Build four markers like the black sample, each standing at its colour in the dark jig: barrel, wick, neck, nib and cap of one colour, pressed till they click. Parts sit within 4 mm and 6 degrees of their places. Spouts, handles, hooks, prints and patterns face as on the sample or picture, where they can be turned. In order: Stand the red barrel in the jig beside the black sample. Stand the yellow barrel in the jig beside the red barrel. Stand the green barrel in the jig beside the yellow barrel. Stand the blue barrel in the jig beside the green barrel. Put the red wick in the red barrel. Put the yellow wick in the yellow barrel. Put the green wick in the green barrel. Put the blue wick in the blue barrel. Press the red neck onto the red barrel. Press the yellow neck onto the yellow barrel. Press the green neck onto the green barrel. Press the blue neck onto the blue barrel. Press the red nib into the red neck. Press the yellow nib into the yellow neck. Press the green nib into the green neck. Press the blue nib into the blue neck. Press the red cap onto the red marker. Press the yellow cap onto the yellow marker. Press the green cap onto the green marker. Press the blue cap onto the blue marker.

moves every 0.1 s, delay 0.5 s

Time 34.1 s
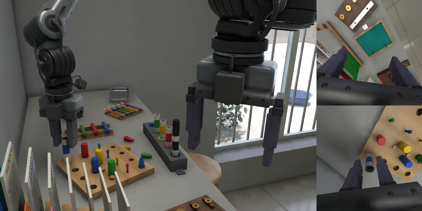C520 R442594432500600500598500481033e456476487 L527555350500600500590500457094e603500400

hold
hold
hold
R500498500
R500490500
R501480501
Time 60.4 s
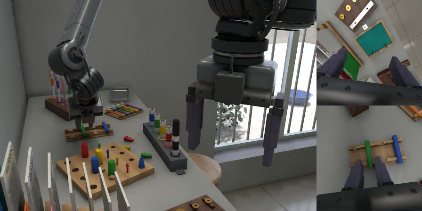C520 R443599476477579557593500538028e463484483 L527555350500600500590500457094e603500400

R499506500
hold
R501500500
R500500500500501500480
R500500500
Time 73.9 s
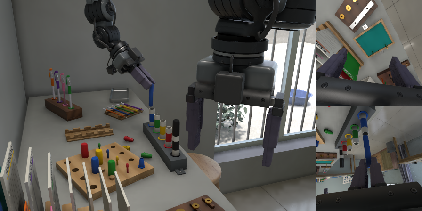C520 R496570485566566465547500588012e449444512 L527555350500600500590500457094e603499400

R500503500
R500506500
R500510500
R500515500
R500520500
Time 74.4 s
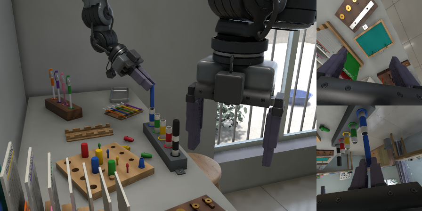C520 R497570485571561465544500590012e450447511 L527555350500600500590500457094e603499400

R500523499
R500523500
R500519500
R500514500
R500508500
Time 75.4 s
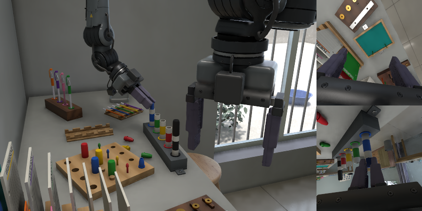C520 R497586485571561465544500590012e456462510 L527555350500600500590500457094e603499400

hold
hold
hold
hold
R499495500501500501508
R499487500501500503500
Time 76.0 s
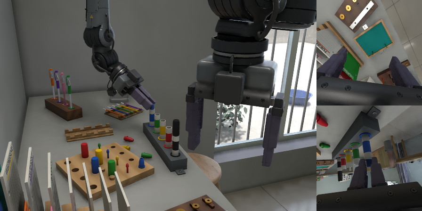C520 R497586485571562465544500590021e456462510 L527555350500600500590500457094e603499400

R497484499503499507500
R494488496506499512500
R490494492507499515500
R487500491507499516500
R485505490507499516500
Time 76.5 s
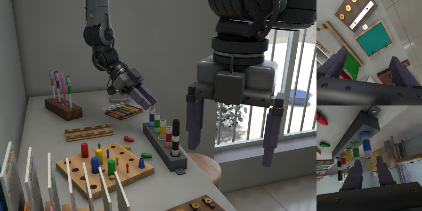C520 R496585485570563466544500590033e456461510 L527555350500600500590500457094e603499400

R485509488507498516500
R484512488507498516500
R484515488507499516500
R484518489507499516500
R485521489507499516500
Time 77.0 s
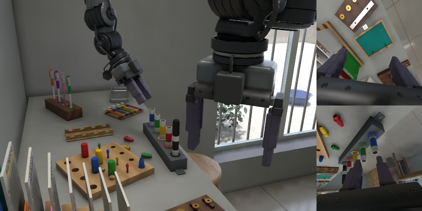C520 R492581482555580474542500591033e450448511 L527555350500600500590500457094e603499400

R486524490507499516500e507524492
R489527492507498516500
R492527495506498514500
R497525498505499511500
R498518499503500507500
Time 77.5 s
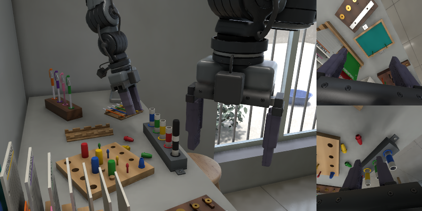C520 R483589476526596488540500592033e450451509 L527555350500600500590500457094e603499400

R500507499501500503500
R499501501
hold
hold
R500510500
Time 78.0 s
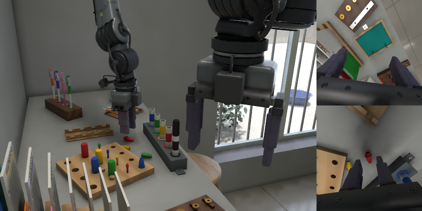C520 R478603472502600500537500593033e456465505 L527555350500600500590500457094e603499400

R500518500500499500500
R501517499
R500512500
R499506500
hold
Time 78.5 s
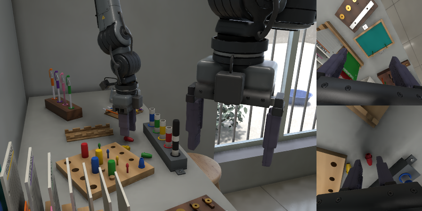C520 R478604472500600500537500593033e457467505 L527555350500600500590500457094e603499400

hold
R500500500500500500467
hold
hold
hold
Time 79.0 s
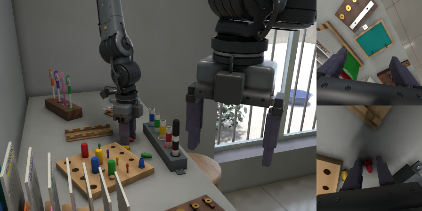C520 R478611472500600500537500593033e461473503 L527555350500600500590500457094e603499400

hold
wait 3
R500495500
R500485500
R503478491500498500500
R508475476500494500500
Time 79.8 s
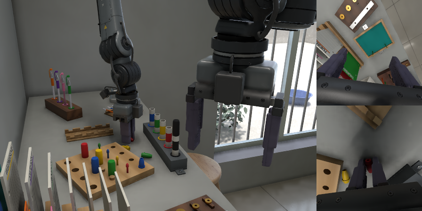C520 R478611472500600500537500593017e461473503 L527555350500600500590500457094e603499400

R515476461500492500500
R518481454500493500500
R519487451500494500500
R519490449500493500500
R519493449500493500500
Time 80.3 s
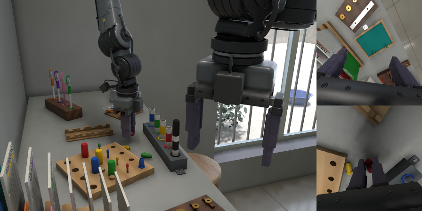C520 R479605471500600500535500594017e458469504 L527555350500600500590500457094e603499400

R519495449500493500500
R519499449500493500500
R518504449500493500500
R517513454501492500500
R514524462500492500500
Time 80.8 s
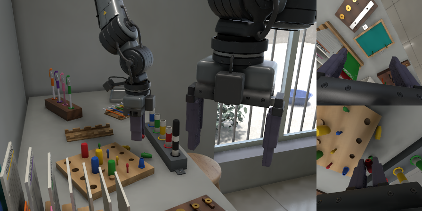C520 R489595444500600500521500598017e458474496 L527555350500600500590500457094e603499400

R509528473500494500500
R504526487500497500500
R501521496499499500500
R500516500
R500509501
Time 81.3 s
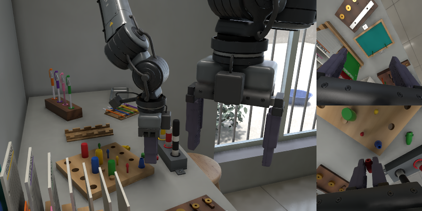C520 R498597419500600500508500600017e467487478 L527555350500600500590500457094e603499400

R499503500
hold
R500500500
hold
hold
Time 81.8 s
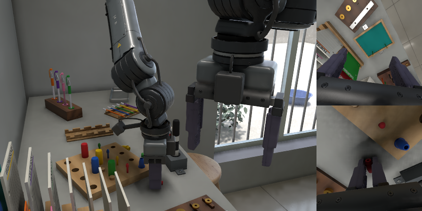C520 R500611412500600500502500600017e474493468 L527555350500600500590500457094e603499400

R500500500500500500512
hold
hold
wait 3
R500499500
R500490500500500501500
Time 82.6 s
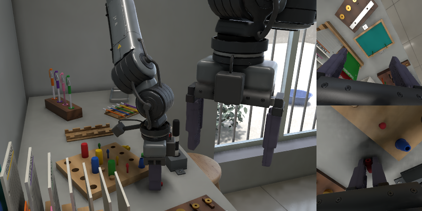C520 R500611412500600500502500600023e475493467 L527555350500600500590500457094e603499400

R500481500500500503500
R499480501501499508500
R500485501501500514500
R501490500500500516500
R501493499500500517500
R500495499501500518500
R500497500501500518500
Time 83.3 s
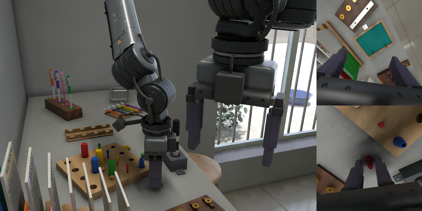C520 R500607412498600500502501600029e473492469 L527555350500600500590500457094e603499400

R500497500500500517500
R500497500500500517500
R500497500500500517500
R501497500500500517500
R500498500500500517500
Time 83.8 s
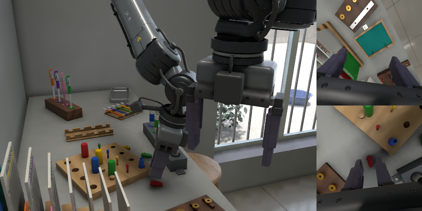C520 R500601412472596501502500600029e476494466 L527555350500600500590500457094e603499400

R500500500501500516500
R500502500501500513500
R500504500500500509500
R500506500500500505500
R500506500
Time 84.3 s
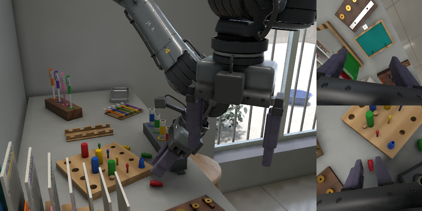C520 R500599412440580501502500600029e483497457 L527555350500600500590500457094e603499400

hold
hold
hold
R500510500
R500518500
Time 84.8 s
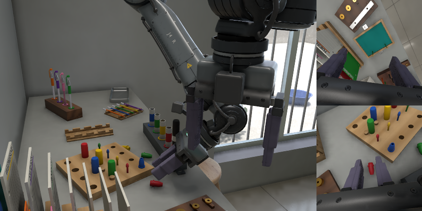C520 R500601412425566502502500600029e494499449 L527555350500600500590500457094e603499400

R501516500
R500510500
R499505500
R500502500
hold
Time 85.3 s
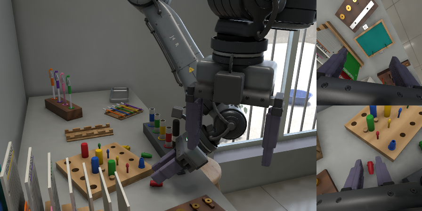C520 R500605412425566502502500600029e496500448 L527555350500600500590500457094e603499400

R500500500500500500471
hold
hold
hold
hold
hold
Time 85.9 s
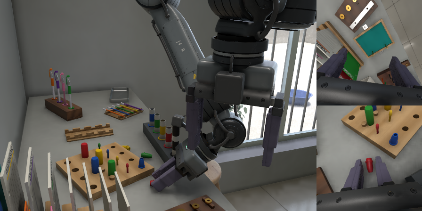C520 R500609412425566502502500600029e501500446 L527555350500600500590500457094e603499400

R500499500
R500491501
R500482501500500499500
R499480502500500493500
R499481503500500487500
R498483505500500483500
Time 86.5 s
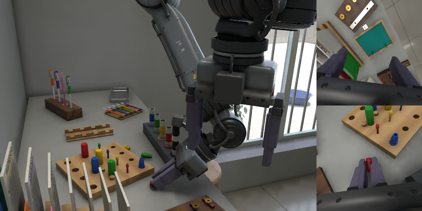C520 R500609411425566502502500600013e501500446 L527555350500600500590500457094e603499400

R498485507500499482500
R498487508499499482500
R498489510499500482500
R498491512500500482500
R499492513500499482500
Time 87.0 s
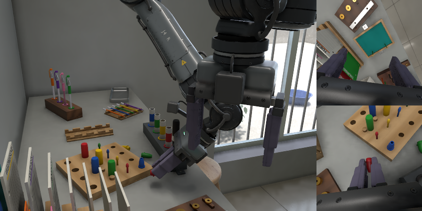C520 R500600412432573502502500600013e488498453 L527555350500600500590500457094e603499400

R499492514500499482500
R499492515500499482500
R500493517500499482500
R501493518500499482500
R502494519501499482500
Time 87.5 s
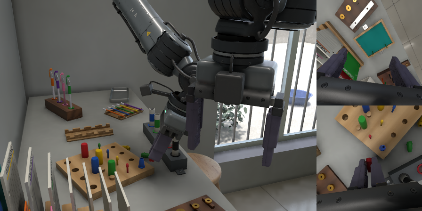C520 R499593417461592500501500600013e473492472 L527555350500600500590500457094e603499400

R503494519501499482500
R505493520501499481500
R506493520500499481500
R507493520500499482500
R508493520501499482500
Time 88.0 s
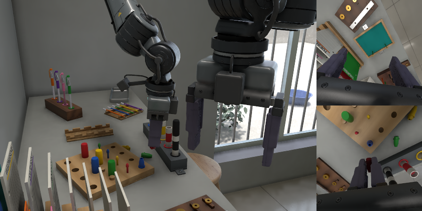C520 R499589426494600499499500600013e466485487 L527555350500600500590500457094e603499400

R508493519501499482500
R509493518501499482500
R510495517501499481500
R509496514501498482500
R507498510501498484500
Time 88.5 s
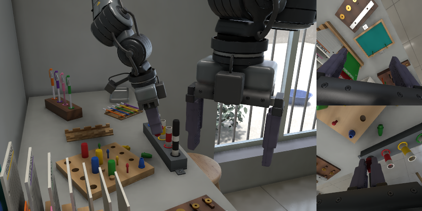C520 R502585437528596501497500600013e459476494 L527555350500600500590500457094e603499400

R505501506501499486500
R504503504501499488500
R502503502501499491500
R501504500500500495500
R500506500
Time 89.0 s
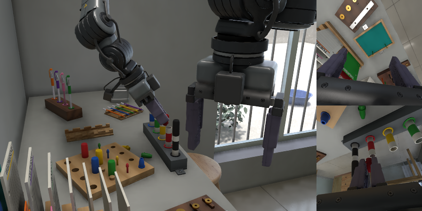C520 R507582447559581503495500600013e457473496 L527555350500600500590500457094e603499400

hold
hold
hold
hold
R500501500
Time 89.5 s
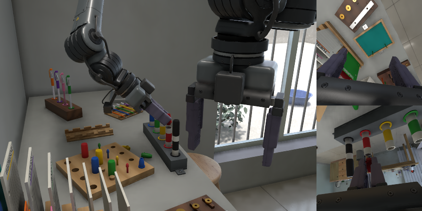C520 R508583448573568505493500600013e460478491 L527555350500600500590500457094e603499400

R500502500
R501504500
R501506500500500501500
hold
hold
hold
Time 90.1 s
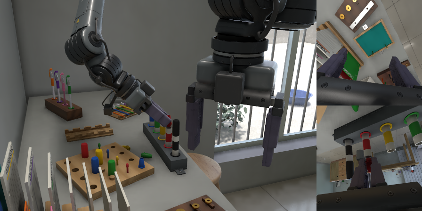C520 R509584448573568505493500600013e460479490 L527555350500600500590500457094e603499400

R500504500
R501508500
hold
R501506501
hold
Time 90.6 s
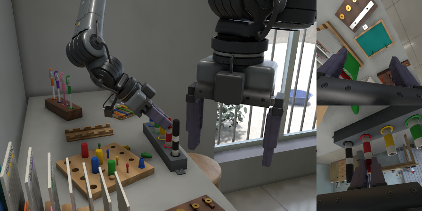C520 R509586448573568505493500600013e461479490 L527555350500600500590500457094e603499400

hold
R500503501500500501510
R500501501500500501512
R500500500
hold
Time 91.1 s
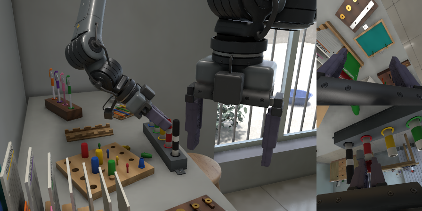C520 R509587448574567505493500600013e461480488 L527555350500600500590500457094e603499400

R500500500500500501500
R500498501
R500488501
R499478500500499501522
R496481501499495505500
R493489502499491510500
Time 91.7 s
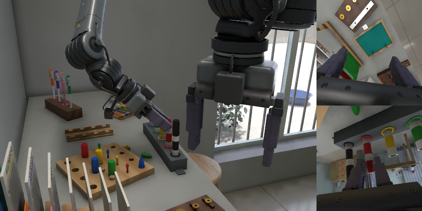C520 R509587448574568505493500600025e461480489 L527555350500600500590500457094e603500400

R489497503498489513500
R484502505497489514500
R480506506497489514500
R477509507496489514500
R476511507495489514500
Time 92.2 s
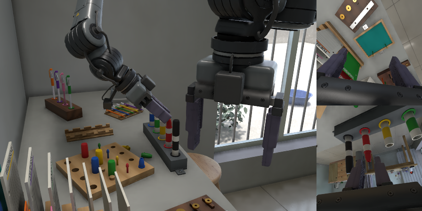C520 R508580449570571507490500599025e458475492 L527555350500600500590500457094e603499400

R475513509495489514500
R475515509495490514500
R476516509494490513500
R477518508493489513500
R478521508492489513500
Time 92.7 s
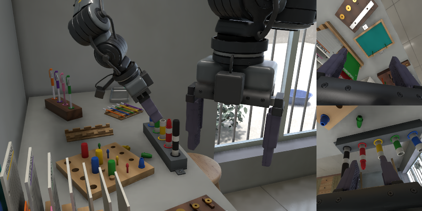C520 R499582451547587515470500595047e454471493 L527555350500600500590500457094e603499400

R483524507492490512500
R486525506492490512500
R492524503493492510500
R496520502495494507500
R498512500
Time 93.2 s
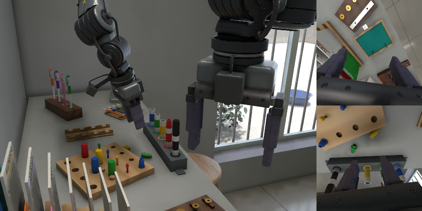C520 R485590456521597512451500587047e454468497 L527555350500600500590500457094e603499400

hold
hold
hold
R501510500499499500500
R500519500
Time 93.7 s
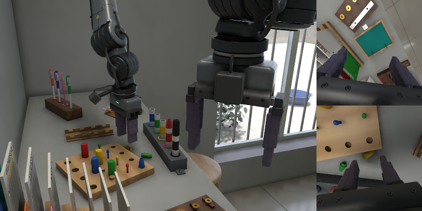C520 R479603459501600501437500578047e457471499 L527555350500600500590500457094e603499400

R501518499
R500511499
R500505500
hold
hold
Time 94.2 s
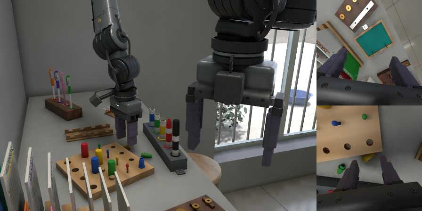C520 R478605459500600500436500577047e458473499 L527555350500600500590500457094e603499400

R500500500500500500479
hold
hold
hold
hold
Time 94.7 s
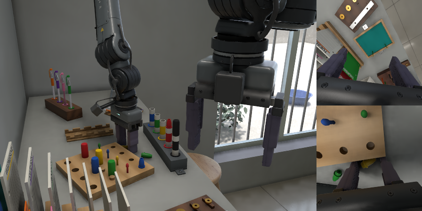C520 R479611459500600500436500577047e461477497 L527555350500600500590500457094e603499400

hold
R501499500500501500494
R504496500500504500500
R508493501500508500500
R509494501500512500500
R508498501500516500500
R507500500500518500500
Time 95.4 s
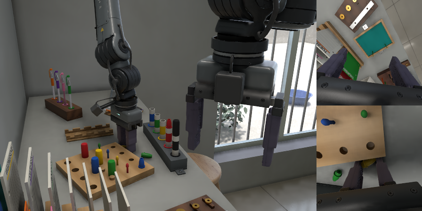C520 R479611459500600500436500577032e461477497 L527555350500600500590500457094e603499400

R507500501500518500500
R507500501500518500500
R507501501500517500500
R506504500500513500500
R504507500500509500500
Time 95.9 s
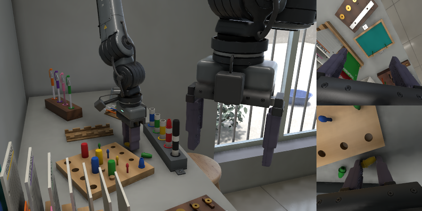C520 R482609459500600500451500587032e462476500 L527555350500600500590500457094e603499400

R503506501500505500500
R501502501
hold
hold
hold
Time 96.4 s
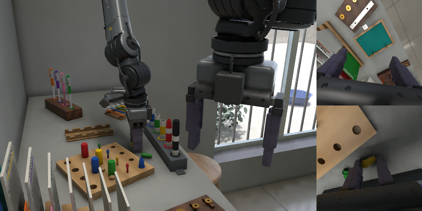C520 R486610459500600500480500598032e465478502 L527555350500600500590500457094e603499400

hold
R500500500500500500512
hold
hold
hold
hold
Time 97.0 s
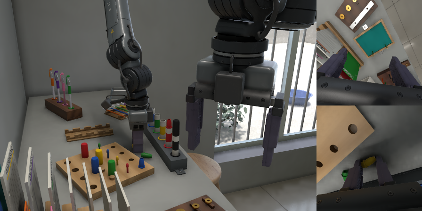C520 R486611459500600500484500599032e466479502 L527555350500600500590500457094e603499400

hold
R500495500500499500485
R500485500500498501500
R499482500500494502500
R500487500499488504500
R500491499498483506500
R500493499498482507500
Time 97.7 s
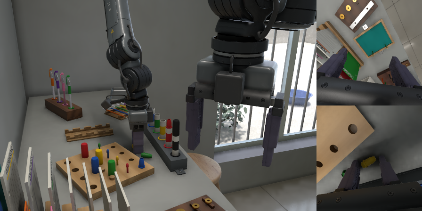C520 R487611459500600500484500599044e466479502 L527555350500600500590500457094e603499400

R499494499497482507500
R500495500497482506500
R499497501496483506500
R499497500495483506500
R500497499495483506500
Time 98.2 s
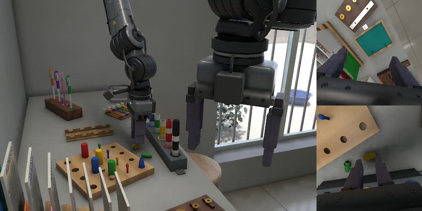C520 R486604459493600497464500593029e462475504 L527555350500600500590500457094e603499400

R500498499495483506500
R499499499494482506500
R499499500493482505500
R499498500493483505500
R499498500493483504500
